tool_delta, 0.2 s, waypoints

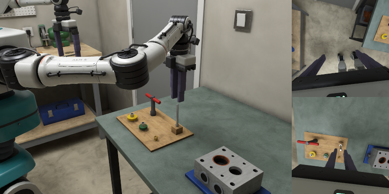R 106 370 812, 0 100 0, 51 0 -86, 28. L -379 281 1135, 0 100 0, 78 0 -62, 128. Camera 535, -1 41 91, 100 3 0

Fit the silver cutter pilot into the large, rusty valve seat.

R500501505500501500499 L500500500500500500500
